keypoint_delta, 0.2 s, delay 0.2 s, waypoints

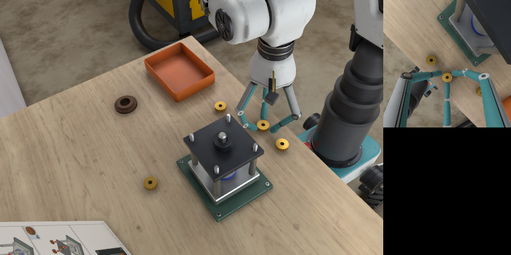R 115 575 448, 0 100 0, -77 0 63, 30, tips 0 -23 198, 18 11 198, -19 11 198. Camera 594, -6 79 61, 100 8 0

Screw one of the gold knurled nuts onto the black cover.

R500506501507500494494500505t500497502i504502502m496502502
